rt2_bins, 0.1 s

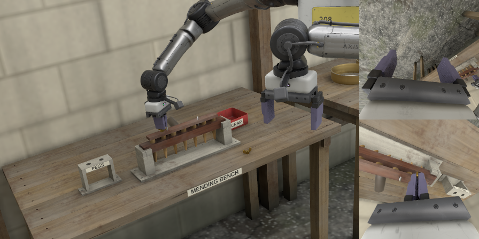R 199 -633 198, 0 0 -100, 99 10 0, 3. L 528 -1 453, 0 0 -100, 0 -100 0, 94. Base. Camera 1373 335 862, -74 -55 -39, -55 82 -13

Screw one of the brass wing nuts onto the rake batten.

0 116 123 134 127 128 167 255 128 128 128 128 128 128 0 128 128 128
